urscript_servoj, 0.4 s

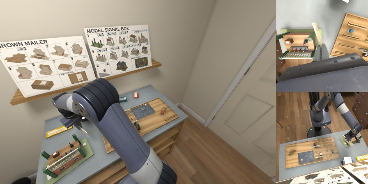R joints -28 41 71 0 68 1, 519 242 186, 0 0 -100, 46 -89 0, 3. Torso joints 516. Base. Camera 16 111 755, 68 -39 -62, -50 -87 0
servoj([-0.4863, 0.7214, 1.2362, -0.0032, 1.1839, 0.0100])
rq_move(248)
set_torso([0.516])
set_base([0.000, 0.000, 0.0000])

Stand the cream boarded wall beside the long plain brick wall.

servoj([-0.5944, 0.7764, 1.0882, 0.0017, 1.2819, -0.5884])
rq_move(255)
set_base([0.000, 0.000, 0.0001])
